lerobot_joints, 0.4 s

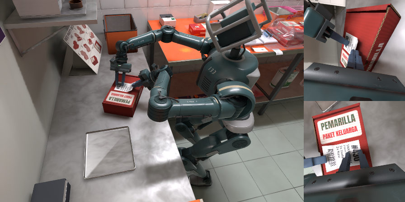R joints 98 16 -97 60 -62 69 -46, 593 -13 896, 5 46 -89, 100 -9 1, 25. L joints 96 20 -99 117 -143 86 8, 503 2 905, 81 -7 -58, -58 6 -82, 0. Torso joints 268. Base. Camera 339 788 1588, 5 -70 -71, -99 -11 3
{"right_j1.pos": 97.6, "right_j2.pos": 16.5, "right_j3.pos": -97.4, "right_j4.pos": 59.9, "right_j5.pos": -62.0, "right_j6.pos": 68.9, "right_j7.pos": -45.8, "right_grip.pos": 22, "left_j1.pos": 96.1, "left_j2.pos": 19.6, "left_j3.pos": -99.3, "left_j4.pos": 116.5, "left_j5.pos": -142.8, "left_j6.pos": 85.7, "left_j7.pos": 7.8, "left_grip.pos": 0, "t1.pos": 268.2, "forward.pos": 0.0, "left.pos": 0.0, "turn_left.pos": 0.0}

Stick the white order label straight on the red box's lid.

{"right_j1.pos": 96.9, "right_j2.pos": 16.1, "right_j3.pos": -97.5, "right_j4.pos": 59.0, "right_j5.pos": -61.8, "right_j6.pos": 69.2, "right_j7.pos": -46.3, "right_grip.pos": 23, "left_j1.pos": 96.1, "left_j2.pos": 19.6, "left_j3.pos": -99.2, "left_j4.pos": 116.5, "left_j5.pos": -142.8, "left_j6.pos": 85.8, "left_j7.pos": 7.8, "left_grip.pos": 14, "t1.pos": 267.7, "forward.pos": -0.1, "left.pos": 0.0, "turn_left.pos": 0.0}
